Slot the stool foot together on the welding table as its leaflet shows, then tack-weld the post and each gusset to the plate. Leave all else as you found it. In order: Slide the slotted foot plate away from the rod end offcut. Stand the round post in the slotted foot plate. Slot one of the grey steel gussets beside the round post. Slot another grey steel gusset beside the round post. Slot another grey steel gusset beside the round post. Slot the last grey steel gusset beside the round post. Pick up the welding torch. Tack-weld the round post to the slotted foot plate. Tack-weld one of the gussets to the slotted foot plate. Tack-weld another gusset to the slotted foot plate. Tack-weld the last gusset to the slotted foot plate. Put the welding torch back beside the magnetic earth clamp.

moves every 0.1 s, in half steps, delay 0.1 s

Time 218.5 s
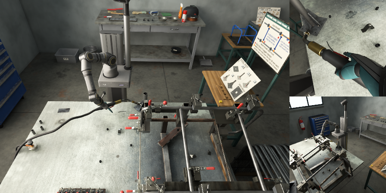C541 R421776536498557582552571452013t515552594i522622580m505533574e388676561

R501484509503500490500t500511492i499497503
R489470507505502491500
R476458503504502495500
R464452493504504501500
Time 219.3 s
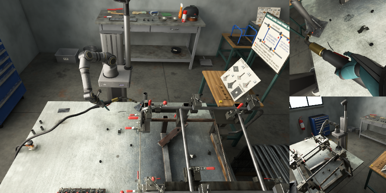C541 R414767533500553585555571455012t516552593i521619582m506533574e386674564

R467474452504508501500
R480480444503508503500
R490486438503508503500
R505490437503508503500
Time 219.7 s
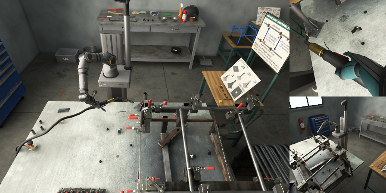C541 R408762524499551586553573457012t515552594i521619582m505533574e388679560

R518494441503510503500t499510493
R533496447
R544496453501508502500t498511492
R553498458501508502500t497511492
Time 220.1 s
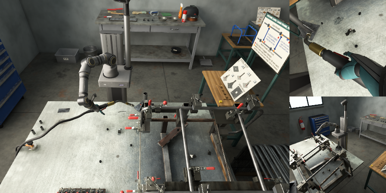C541 R410762515500549587551575457012t516552594i521619582m505533574e392685555

R557500463501508502500
R562502481503508503500t496511492
R567504500
R568506517501506502500e509488499
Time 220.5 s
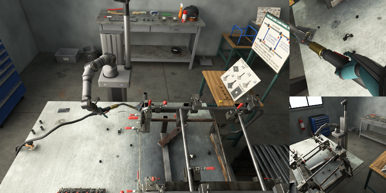C541 R418762508502548588549576458012t516552593i521619582m506533574e398691550

R570506525501504502500
R570508532501504502500
R569508534501504502500t499510493
R558506530
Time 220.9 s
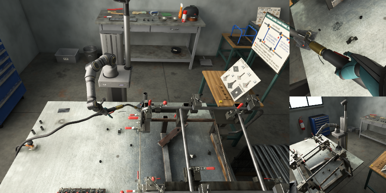C541 R428764511504546589547578458011t516552593i521619582m506533574e400690550

R547504525t498510493
R533500516t497510493
R523498513t496510492
Rt496511492
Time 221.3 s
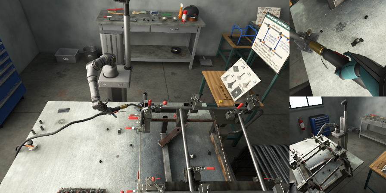C541 R435765514505545589546578458011t516552593i521619582m506533574e402688550

hold
hold
hold
Rt499510493
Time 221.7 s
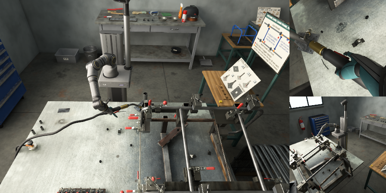C541 R436765514505544589546578458011t516553593i521619582m506533574e402687550

hold
R508498507t498510493
R509502511498498501500t497510493
R512508516497498503500
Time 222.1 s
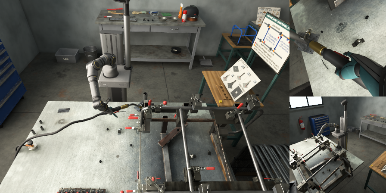C541 R436765514505545589546578458011t516553593i521619582m506533574e402687550

R514516523t496511492
R517522528496496505500
R518526531
R516524530494496505500
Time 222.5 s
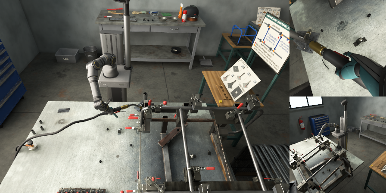C541 R437768516504545589545579458011t516553593i521619582m506533574e402687550

R513518525t500510493
R511510520495496503500t499510493
R510504514t498510493
hold
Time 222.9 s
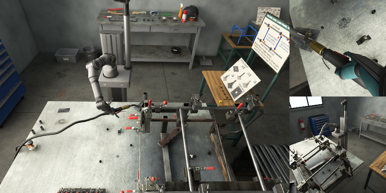C541 R439772520502546589545579458011t516553593i521619582m506533574e402687550

Rt497511492
Rt496511492
hold
hold
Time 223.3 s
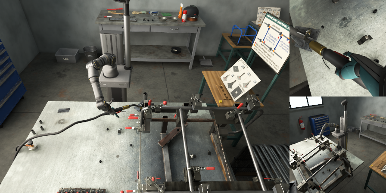C541 R439772520501546589545579458011t516553593i521619582m506533574e402687550

R509498511
R512500514
R512502514497498503500t499510493
R511502512
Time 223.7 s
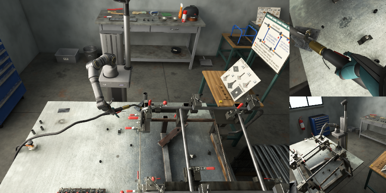C541 R439773520501546589545579458011t516553593i521619582m506533574e402687550

R508500509496498505500t498510493
R508498509496500507500
R506496506493500508500t497511492
Rt496511492
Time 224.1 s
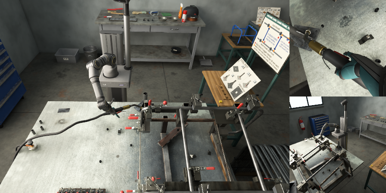C541 R440773521500546589543580458011t516553593i521619582m506533574e403686550

R506496506494498506500
hold
hold
hold
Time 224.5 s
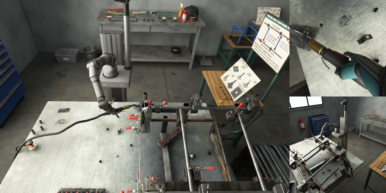C541 R440773521499548588541580457011t515553593i521619582m505533574e403685550

hold
Rt500510493i500495506
Rt499510493i499495506
hold
Rt498510493i498494506
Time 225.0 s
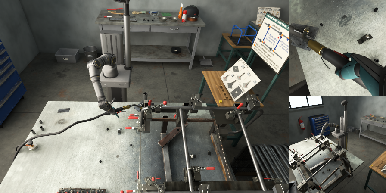C541 R440773521499548588541581457009t516553593i521616587m505533574e404685550

Ri498494505
Rt497511492i497494505
Ri498494505
Rt496511492i498495504
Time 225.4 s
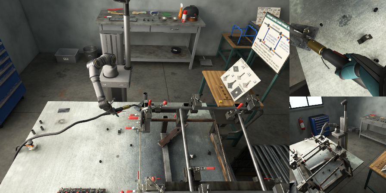C541 R440773521499548588541580457007t515553593i519611591m505533574e404685550

hold
hold
hold
hold
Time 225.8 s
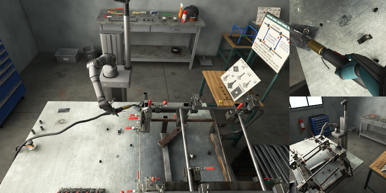C541 R440773521499548588541580457005t515553593i518608594m505533574e403685550

hold
Rt500510493
Rt499510493
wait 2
Rt498510493
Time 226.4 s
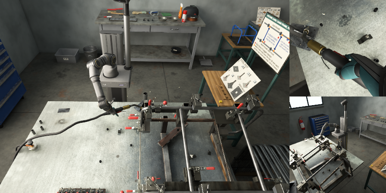C541 R440773521499548588541580457005t516553593i518608594m505533574e404685550

R508496509t497511493
hold
hold
hold
hold
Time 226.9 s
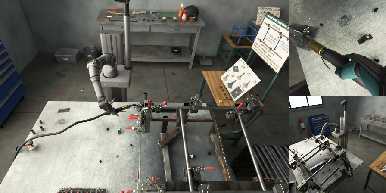C541 R440773521499548588541580457006t515552594i517608594m505533574e403685550

hold
hold
hold
R506496506
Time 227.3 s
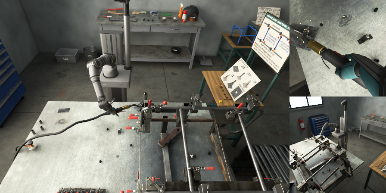C541 R440773521499548588541580457006t515552594i517608594m505533574e403685550

hold
hold
hold
Rt499511493i501507494
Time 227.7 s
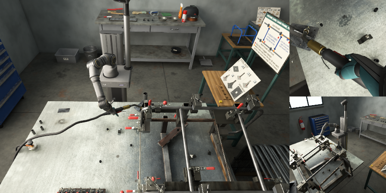C541 R440773521499548588541580457006t515552594i517608594m505533574e404685550

Ri502506495
Rt498511492i503505495
Rt497511492i503505495
Ri502505495
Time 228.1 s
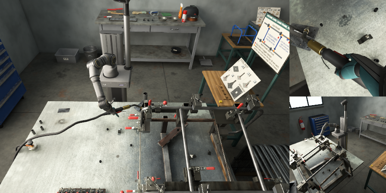C541 R440773521499548588541580457009t516552594i519613590m505533574e404685550

Rt496512492i501505495
Ri499505494
hold
hold
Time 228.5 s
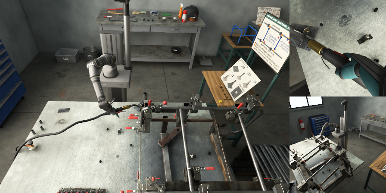C541 R440773521499548588541581457011t516553594i521618585m505533574e404685550

Rt499511493i499505494
R504494507498500499500i498505494
R502488507500500494500i498505494
R494476506501500490500i499502497
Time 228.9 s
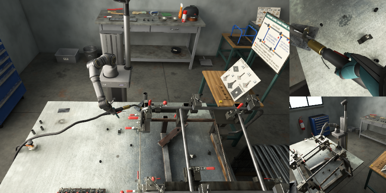C541 R440773521499547588541580457013t516552594i519622580m505533574e403685550

R480464504t498511492i501498502
R465456498497502495500t497511492i501497504
R454458488
R449464476494504498500
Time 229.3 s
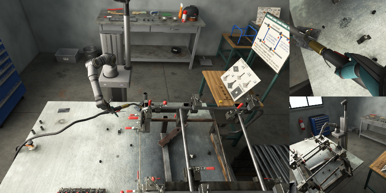C541 R437769521501546589545579458012t516553594i519620582m506533574e401684551

R445470468
R444474464494504498500
R442476465494506498500
R440480477494506498500
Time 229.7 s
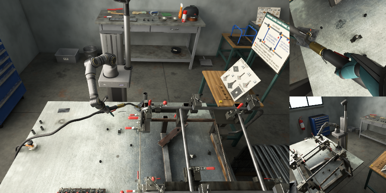C541 R428764516502548588545578456012t516552594i519620583m506533574e398683552

R438484498494506498500
R436488518494506498500
R436490533e453472536
R437492541496508499500
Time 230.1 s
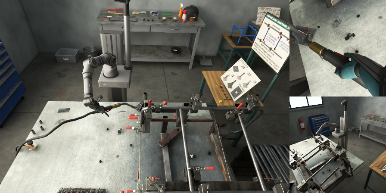C541 R419762513503550586546576454012t516552594i519620583m506533574e395683554

R440492546496508499500
R447492551494510498500
R457494558
R467496565494510498500
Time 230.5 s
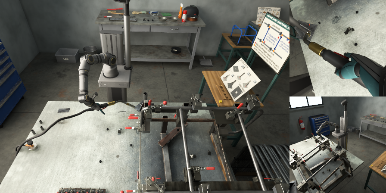C541 R409762520504552586546575452012t516552594i519620583m505533574e388679560

R476496570t499511493
R486496573494510498500t498511492
R494498574t497512492
R503500572494510498500
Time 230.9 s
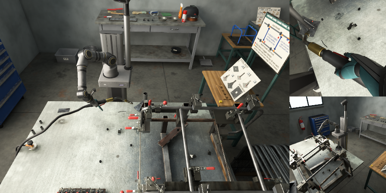C541 R404762532505554584546574450013t515552595i519620583m505533574e384670569

R511502572t496513491
R518502570494510498500
R525504570494510498500
R531504568494510498500
